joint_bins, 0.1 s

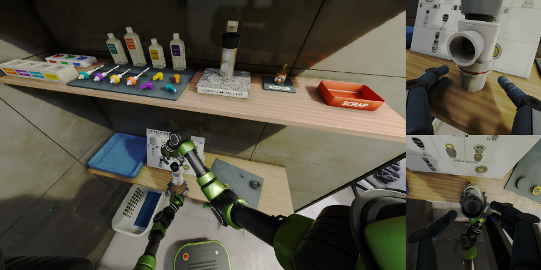R joints -31 27 90 29 -90 136, 543 115 250, 0 -3 -100, -14 -99 3, 59, tips 0 -39 145, 12 38 146, -12 38 146. L joints -7 -14 70 119 -41 -36, 511 118 34, 98 -3 -19, -4 -100 0, 88, tips 0 54 145, 12 -52 146, -12 -52 146. Torso joints 808. Base. Camera 114 -7 934, 68 -7 -73, -11 -99 0

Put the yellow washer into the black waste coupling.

134 121 138 131 123 125 122 128 128 128 128 128 128 128 128 128 127 120 140 130 128 126 183 128 128 128 128 128 128 128 128 128 128 128 128 128
